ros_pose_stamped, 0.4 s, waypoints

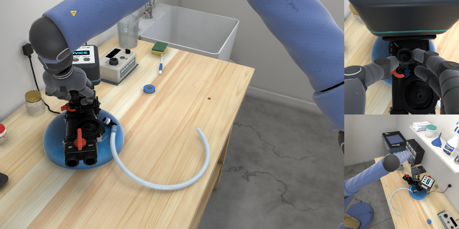R 624 -827 249, -15 -52 -84, -96 29 -1, 25, tips 0 -16 175, 15 27 183, -15 35 178. Camera 720 62 869, -35 -71 -62, -92 39 7
pose: {position: {x: 0.6238, y: -0.8269, z: 0.2490}, orientation: {x: 0.570, y: -0.771, z: 0.172, w: 0.224}}
gripper: {position: 0.0247}
thumb: {thumb_x: 0.0000, thumb_y: -0.0162, thumb_z: 0.1753}
index: {index_x: 0.0152, index_y: 0.0275, index_z: 0.1832}
middle: {middle_x: -0.0152, middle_y: 0.0346, middle_z: 0.1780}

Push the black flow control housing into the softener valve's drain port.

pose: {position: {x: 0.6234, y: -0.8271, z: 0.2403}, orientation: {x: 0.571, y: -0.771, z: 0.172, w: 0.223}}
gripper: {position: 0.0098}
thumb: {thumb_x: 0.0000, thumb_y: -0.0042, thumb_z: 0.1703}
index: {index_x: 0.0152, index_y: 0.0089, index_z: 0.1779}
middle: {middle_x: -0.0152, middle_y: 0.0349, middle_z: 0.1784}
